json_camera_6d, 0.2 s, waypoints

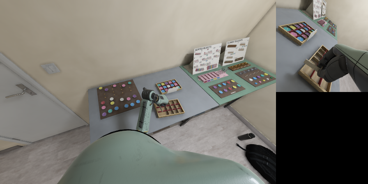R 189 109 808, 5 60 80, 95 -27 15, 0, tips 19 47 148, 30 63 150, 8 63 150, -13 51 67. Base. Head -20 52. Camera 1635, 0 -62 -79
{"arm": {"position": [0.189, 0.109, 0.808], "rotation": [-0.305, -0.751, 0.586, 0.951, -0.271, 0.147], "gripper": 0.000, "thumb": [0.019, 0.047, 0.148], "index": [0.030, 0.063, 0.150], "middle": [0.008, 0.063, 0.150], "ring": [-0.013, 0.051, 0.067]}, "base": [0.000, 0.000, 0.000], "head": [-0.350, 0.906]}

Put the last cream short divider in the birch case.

{"arm": {"position": [0.213, 0.123, 0.812], "rotation": [-0.216, -0.769, 0.602, 0.975, -0.207, 0.087], "gripper": 0.000, "thumb": [0.021, 0.059, 0.144], "index": [0.029, 0.057, 0.147], "middle": [0.008, 0.058, 0.147], "ring": [-0.013, 0.051, 0.068]}, "base": [0.000, 0.000, 0.000], "head": [-0.348, 0.907]}
